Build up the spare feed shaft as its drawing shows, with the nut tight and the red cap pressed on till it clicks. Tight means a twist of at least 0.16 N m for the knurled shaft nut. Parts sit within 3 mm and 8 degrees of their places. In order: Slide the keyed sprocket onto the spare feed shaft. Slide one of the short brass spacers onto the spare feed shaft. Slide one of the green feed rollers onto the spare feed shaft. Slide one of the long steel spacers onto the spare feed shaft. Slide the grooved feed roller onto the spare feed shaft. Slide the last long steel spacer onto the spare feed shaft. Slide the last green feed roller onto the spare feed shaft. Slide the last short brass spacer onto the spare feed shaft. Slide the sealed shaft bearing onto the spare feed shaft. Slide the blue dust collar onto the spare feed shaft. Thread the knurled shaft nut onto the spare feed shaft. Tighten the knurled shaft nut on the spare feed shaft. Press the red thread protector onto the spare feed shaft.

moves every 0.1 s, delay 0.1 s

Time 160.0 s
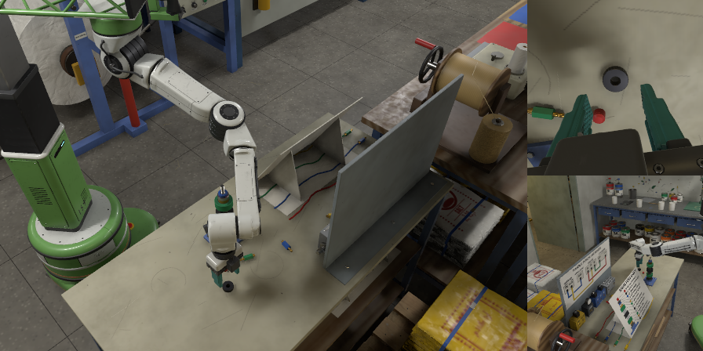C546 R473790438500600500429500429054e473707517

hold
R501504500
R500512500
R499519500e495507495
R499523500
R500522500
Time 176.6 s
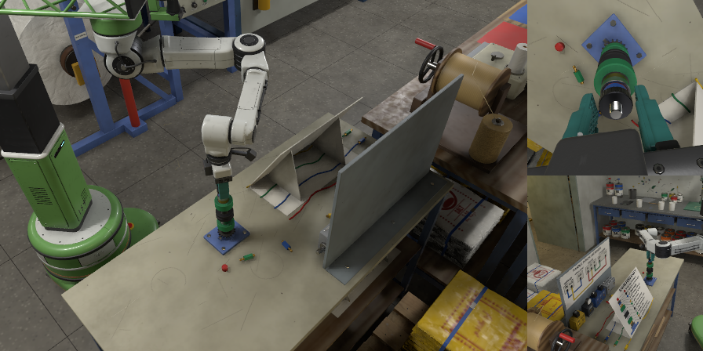C546 R469748485500600500455500589042e489680565

R499500501500443500500
R500500501500443500500e500501501
R500499500500442500500
R500499499500442500500
R499500500500443500500e500503500
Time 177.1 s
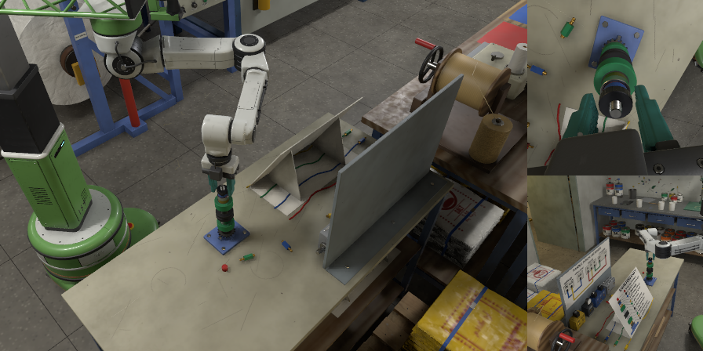C546 R469748485500600500400500507042e488682565

R500500500500443500500
R500499500500442500500e500501500
R500500500500442500500
R499499500500443500500e500501500
R499500500500443500500
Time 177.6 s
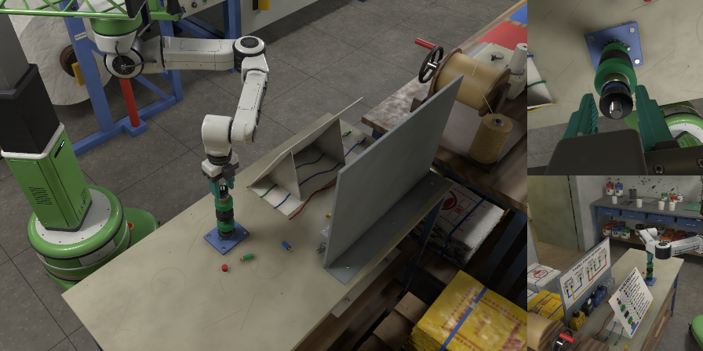C546 R469748485500600500442500418042e488683565

R500500500500442500500e500501500
R500500500500442500500
R500499500500443500500
R500500500500443500500e500503501
R500500500500442499500
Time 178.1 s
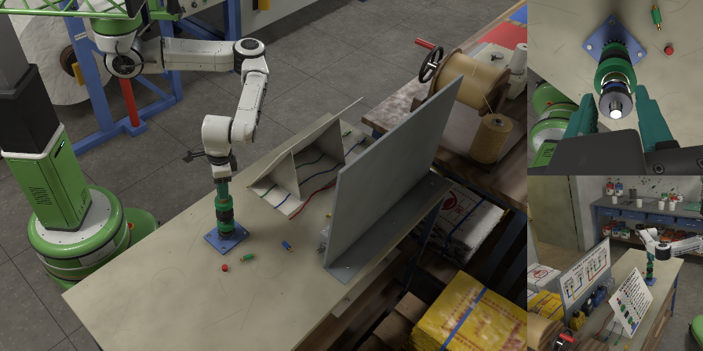C546 R469748485500600500540500408042e488685565

R500499500500446499460e500502500
R499499500500464500460
R500500500500483500460
R500500500500494500500
hold
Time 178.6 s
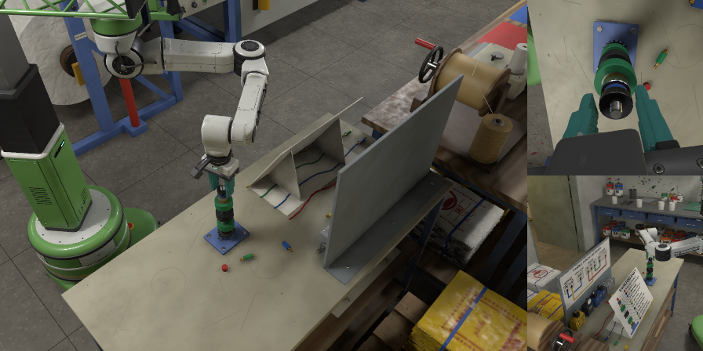C546 R469748485500600500587500451040e488686565

R499500500500500500465
hold
hold
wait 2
R500500500500523500500e500498500
R500500500500547500500
